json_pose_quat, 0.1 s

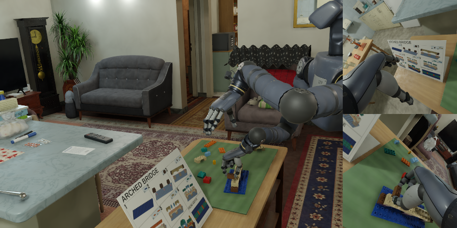R 473 -60 91, 5 -1 -100, 95 -32 5, 15, tips 15 25 124, 15 66 125, 7 45 63, -10 41 57, -22 41 51. L 532 162 395, 0 0 -100, -91 -42 0, 96, tips 15 12 123, 21 -106 124, 4 -106 125, -13 -107 122, -28 -104 102. Base. Camera 628 1285 792, 7 -96 -29, -100 -5 -6
{"right": {"position": [0.473, -0.060, 0.091], "rotation": [0.020, 0.812, 0.584, 0.015], "gripper": 0.015, "thumb": [0.015, 0.025, 0.124], "index": [0.015, 0.066, 0.125], "middle": [0.007, 0.045, 0.063], "ring": [-0.010, 0.041, 0.057], "little": [-0.022, 0.041, 0.051]}, "left": {"position": [0.532, 0.162, 0.395], "rotation": [0.001, 0.844, -0.537, 0.001], "gripper": 0.096, "thumb": [0.015, 0.012, 0.123], "index": [0.021, -0.106, 0.124], "middle": [0.004, -0.106, 0.125], "ring": [-0.013, -0.107, 0.122], "little": [-0.028, -0.104, 0.102]}, "base": [0.000, 0.000, 0.000]}

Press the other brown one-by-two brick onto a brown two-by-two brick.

{"right": {"position": [0.463, -0.041, 0.083], "rotation": [0.019, 0.793, 0.608, 0.015], "gripper": 0.000, "thumb": [0.017, 0.046, 0.118], "index": [0.019, 0.045, 0.118], "middle": [0.007, 0.045, 0.062], "ring": [-0.011, 0.043, 0.056], "little": [-0.022, 0.042, 0.050]}, "left": {"rotation": [0.000, 0.844, -0.537, 0.000]}}
